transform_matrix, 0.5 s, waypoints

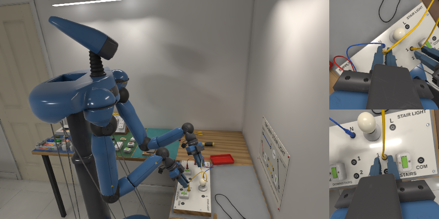R 442 -111 74, 53 -13 -84, -22 -98 1, 19. L 544 -27 134, 26 -46 -85, -87 -49 0, 10. Base. Camera 332 -1032 888, 2 93 -36, 100 -4 -6
right matrix: 0.819 -0.219 0.531 0.442 -0.176 -0.976 -0.131 -0.111 0.546 0.014 -0.837 0.074; gripper: 0.019
left matrix: 0.418 -0.869 0.265 0.544 -0.736 -0.495 -0.461 -0.027 0.532 -0.002 -0.847 0.134; gripper: 0.010
base: 0.000 0.000 0.000

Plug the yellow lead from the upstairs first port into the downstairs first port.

right matrix: 0.840 -0.057 0.540 0.434 -0.142 -0.983 0.116 -0.113 0.524 -0.174 -0.834 0.129
left matrix: 0.483 -0.824 0.296 0.530 -0.696 -0.567 -0.440 -0.020 0.530 0.006 -0.848 0.147; gripper: 0.000
